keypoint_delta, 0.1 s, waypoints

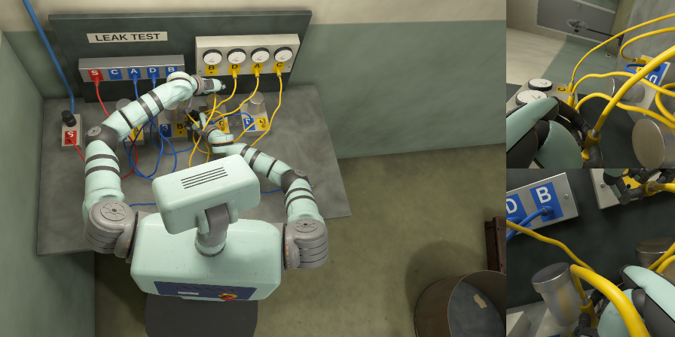R -76 1253 751, -86 48 17, 20 1 98, 0, tips 16 28 91, 15 50 92, 5 29 66. L 23 1149 832, 8 84 54, -96 20 -18, 0, tips 14 -27 90, 15 -49 92, 5 -29 67. Base. Camera 1340, 13 90 41, 99 -14 0

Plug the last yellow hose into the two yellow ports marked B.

R504498496499499501499499501t502521486i505479484m500500500 L504497496500500500500500500t502490496i502511494m500500500 B504506500
